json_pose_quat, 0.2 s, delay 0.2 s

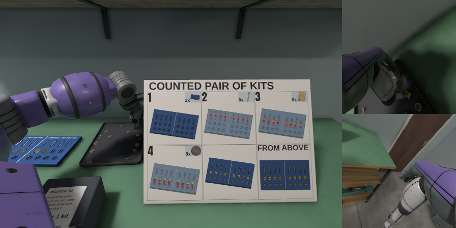R 332 -398 239, 17 0 -98, 98 0 17, 96, tips 15 -12 123, 21 106 124, 4 106 125, -13 107 122. L 502 559 25, -5 -5 -100, -73 -68 7, 4, tips 18 -33 106, 19 -59 108, 7 -44 65, -10 -41 58. Base. Head 45 27. Camera 194 65 370, 63 63 -45, 71 -71 0
{"right": {"position": [0.332, -0.398, 0.239], "rotation": [0.062, 0.703, 0.706, 0.062], "gripper": 0.096, "thumb": [0.015, -0.012, 0.123], "index": [0.021, 0.106, 0.124], "middle": [0.004, 0.106, 0.125], "ring": [-0.013, 0.107, 0.122]}, "left": {"position": [0.502, 0.559, 0.025], "rotation": [0.033, 0.917, -0.398, -0.015], "gripper": 0.004, "thumb": [0.018, -0.033, 0.106], "index": [0.019, -0.059, 0.108], "middle": [0.007, -0.044, 0.065], "ring": [-0.010, -0.041, 0.058]}, "base": [0.000, 0.000, 0.000], "head": [0.787, 0.463]}

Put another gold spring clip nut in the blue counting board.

{"left": {"position": [0.439, 0.559, 0.027], "rotation": [0.031, 0.869, -0.494, -0.018], "gripper": 0.000, "thumb": [0.017, -0.036, 0.104], "index": [0.020, -0.055, 0.106]}}
